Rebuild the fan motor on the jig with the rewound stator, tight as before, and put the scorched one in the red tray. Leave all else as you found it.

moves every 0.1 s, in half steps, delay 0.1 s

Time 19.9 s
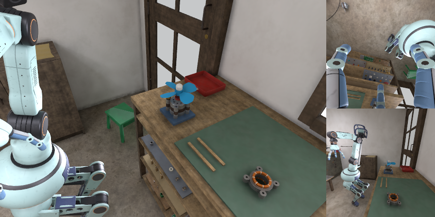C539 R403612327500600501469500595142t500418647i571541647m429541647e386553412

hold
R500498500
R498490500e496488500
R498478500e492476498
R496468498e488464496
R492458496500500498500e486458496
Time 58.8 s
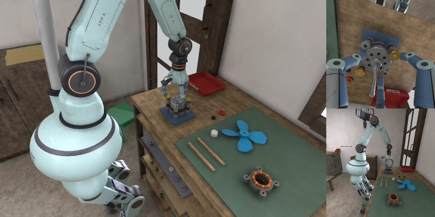C539 R517641442500600500473500596085t500452646i545533646m458524646e475505420

R495500474500498500500i495488500
R486500484i491488500
R480498511i492491500
R479498531i499499500
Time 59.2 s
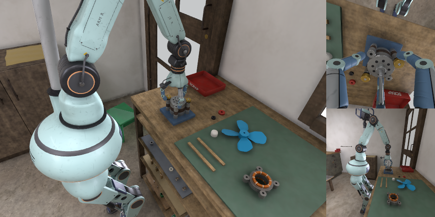C539 R514641439500600500472500596078t500452646i540521646m458524646e473504419

R485500524i502503500
R494502510
hold
R500500500
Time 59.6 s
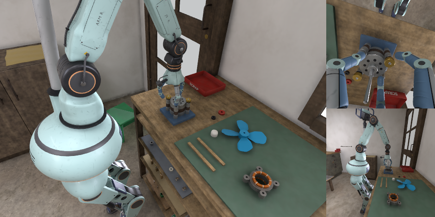C539 R512641442500600500472500596079t500452646i541523646m458524646e473504420

R502500502
R510500516
R519500527
R524500515
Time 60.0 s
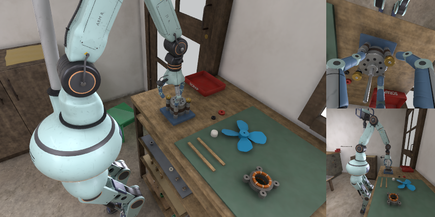C539 R514641444500600500472500596080t500452646i541524646m458524646e474505422

R524500495
R511500480
R499500476
R499500472i498494500
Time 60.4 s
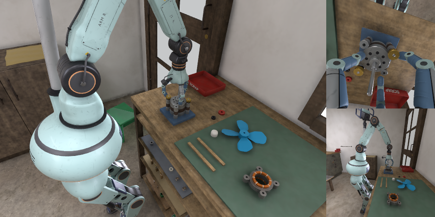C539 R517641444500600500472500596083t500452646i543530646m458524646e475506421

R501500468i496493500
R495500472i494490500
R486500484i491488500
R478500511i492489500
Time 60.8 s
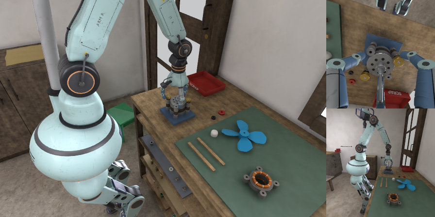C539 R516641438500600500472500596082t500452646i543527646m458524646e474505419

R479500531i499497500
R487500524i502502500
hold
hold
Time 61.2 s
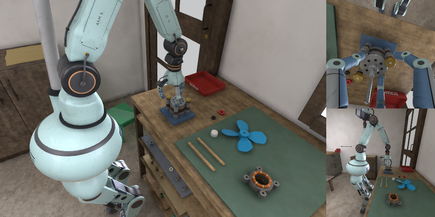C539 R512641442500600500472500596079t500452646i541523646m458524646e473504420

hold
R514500500
R526500499
R522500491
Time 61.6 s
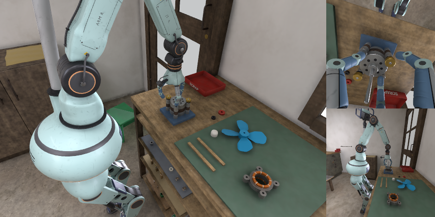C539 R514641442500600500472500596080t500452646i542523646m458524646e474505420

R512498484
R509500482i494498500
R516500484i493497500
R524500489i492496500
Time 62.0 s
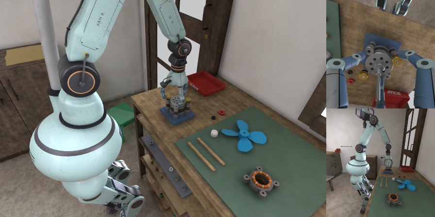C539 R517641439500600500472500596084t500452646i547527646m458524646e475505419

R528500497i490496500
R528500507i488497500
R523500519i488499500
R513498528
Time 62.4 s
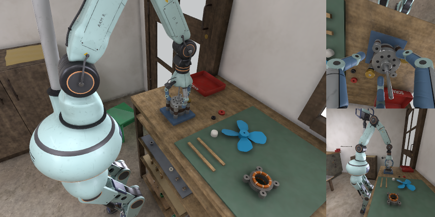C539 R522641439500600500472500596079t500452646i542519646m458524646e478507420

R499500530i495504500
R485502524i499507500
R476502515i503508501
R474502503i507508501
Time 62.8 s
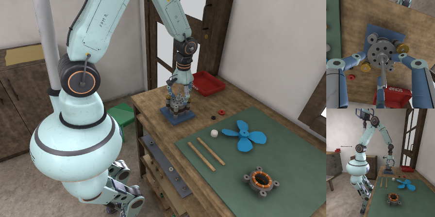C539 R521641445500600500472500596073t500452646i530522645m458524646e477507421

R476502497i511506501
R478502489i513504501
R483500482i513501501
R489500478i512498501
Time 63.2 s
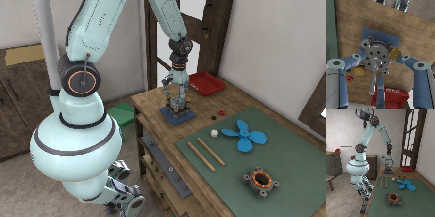C539 R517641444500600500473500596080t500452646i536532646m458524646e475505421

R497500476i509494501
R507500480i504492500
R516500484i500493500
R522500489i496494500
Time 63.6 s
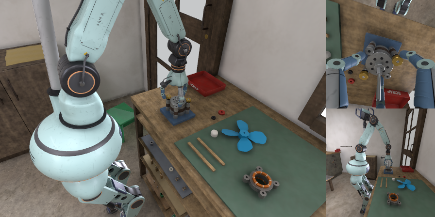C539 R518641439500600500472500596086t500452646i550527647m458524646e475505419

R526500495i493495500
R524500507i491496500
R521500519i492497499
R511498528
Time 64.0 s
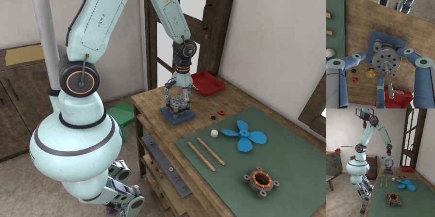C539 R522641440500600500472500596081t500452646i547516646m458524646e477507420

R499500530i493504500
R487502524i496508501
R476502517i500512502
R472504507i506515503
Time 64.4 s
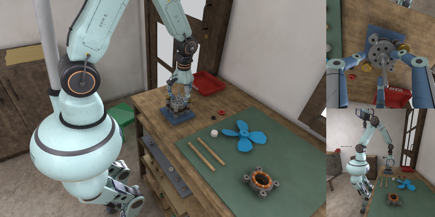C539 R521640444500600500472500596070t500452646i530513644m458524646e476507421

R472506499i512517503
R474506491i517515503
R477504483i519513502
R487502478i516506500
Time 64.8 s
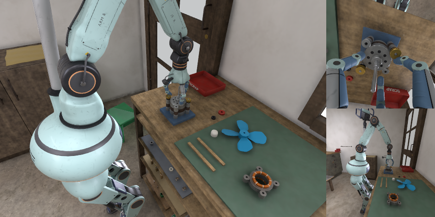C539 R517641443500600500473500596082t500452646i539534647m458524646e474505420

R497500478i510501500
R507500482i506494500
R514500486i497490500
R520500489i492491500
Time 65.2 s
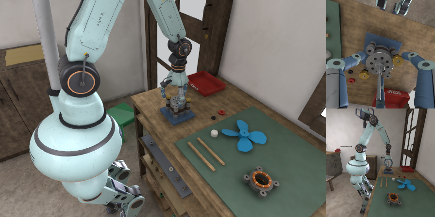C539 R518641439500600500472500596088t500452646i551532647m458524646e475505419

R526500495i490490500
R528500507i487491499
R525500519i485494499
R513500528i488497499
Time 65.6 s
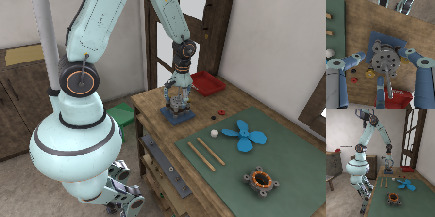C539 R522641439500600500472500596081t500452646i546519646m458524646e477507419

R499500530i491503500
R485500524i495506501
R476502517i501507502
R474504507i506510502
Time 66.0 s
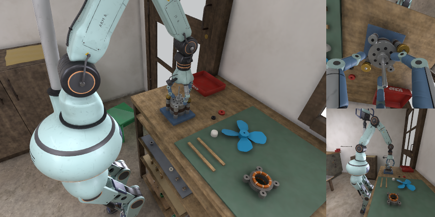C539 R521640444500600500472500596071t500452646i530516644m458524646e476506421

R474504499i511511502
R476504489i516510503
R480504485i518509502
R488502488i517503501
